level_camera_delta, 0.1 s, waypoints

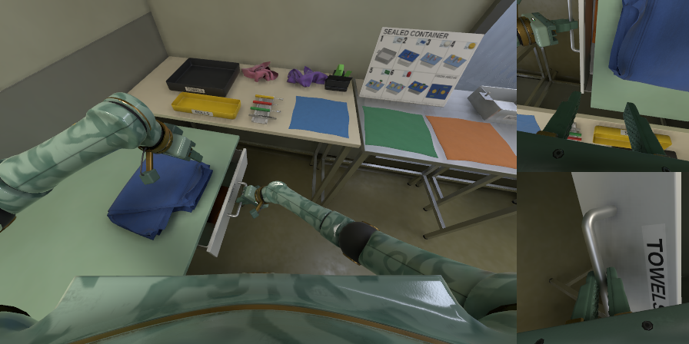R -76 694 315, -69 71 15, -69 -71 15, 12. L -201 384 318, 13 91 40, -95 0 31, 55. Base. Head 0 56. Camera 1402, 0 83 56, 100 0 0

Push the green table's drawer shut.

R476500503501500499496 L500500500500501500500 B500500500 E503498
